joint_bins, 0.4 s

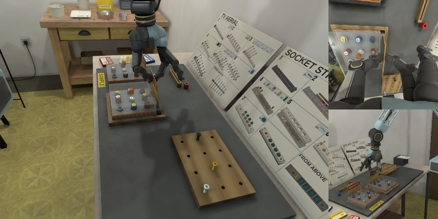R joints -32 31 13 115 -25 31 59, 533 391 132, 14 -2 -99, 99 8 14, 0, tips 0 -10 175, 30 97 176, 0 10 177, -30 95 176. Torso joints 566. Camera 434 -233 483, 19 77 -61, 98 -18 7

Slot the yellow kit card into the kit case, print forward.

148 129 141 131 140 120 108 0 128 128 128 128 128 128 128 128 128 128 128 128 128
